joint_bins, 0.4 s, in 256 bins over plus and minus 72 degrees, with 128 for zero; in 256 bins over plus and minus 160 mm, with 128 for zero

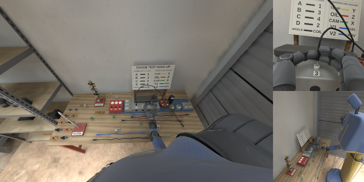R joints -24 0 1 104 17 12 91, 622 -357 132, 95 -31 4, -31 -95 4, 4, tips 0 -15 157, 15 11 160, -15 13 160. Torso joints 903. Base. Camera 125 -30 988, 62 -21 -75, -33 -94 0

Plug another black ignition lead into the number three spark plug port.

128 128 128 128 128 128 128 0 128 128 128 128 128 128 128 128 128 128 128 128 128
